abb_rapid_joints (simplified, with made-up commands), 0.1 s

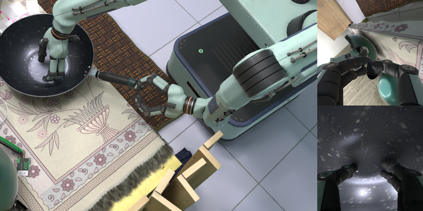R joints -14 91 -62 70 -76 -41 43, 786 -328 27, 39 0 -92, 14 99 6, 63, tips 0 -46 176, 15 39 176, -15 41 178. L joints -4 82 -13 111 -21 -91 -26, 585 -48 106, 56 -79 -27, 40 53 -75, 10, tips 0 16 159, 15 -15 161, -15 -19 162. Torso joints 228. Camera 1000 367 1263, -35 -26 -90, -81 57 15
T_ROB_R: MoveAbsJ [-13.7,90.8,-62.3,69.6,-75.8,-41.0,42.6], v10, fine, tool0;
T_ROB_R: g_MoveTo 63.5;
T_ROB_R: Set_thumb [0.0,-46.0,175.7];
T_ROB_R: Set_index [15.2,39.2,176.4];
T_ROB_R: Set_middle [-15.2,40.7,178.1];
T_ROB_L: MoveAbsJ [-4.2,81.5,-13.0,110.7,-21.3,-90.8,-25.9], v10, fine, tool0;
T_ROB_L: g_MoveTo 9.9;
T_ROB_L: Set_thumb [0.0,15.7,158.7];
T_ROB_L: Set_index [15.2,-14.8,161.1];
T_ROB_L: Set_middle [-15.2,-18.5,161.8];
Set_torso [228.4];

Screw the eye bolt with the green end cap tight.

T_ROB_R: MoveAbsJ [-12.5,91.9,-61.4,68.3,-75.7,-41.4,42.8], v150, fine, tool0;
T_ROB_R: g_MoveTo 60.5;
T_ROB_R: Set_thumb [0.0,-43.0,176.7];
T_ROB_R: Set_index [15.2,39.5,177.5];
T_ROB_R: Set_middle [-15.2,40.4,178.1];
T_ROB_L: MoveAbsJ [-12.0,82.3,-20.1,110.3,-15.2,-96.4,-46.3], v400, fine, tool0;
T_ROB_L: g_MoveTo 5.5;
T_ROB_L: Set_thumb [0.0,15.5,158.7];
T_ROB_L: Set_index [15.2,-9.8,158.1];
T_ROB_L: Set_middle [-15.2,-13.6,161.9];
Set_torso [226.9];
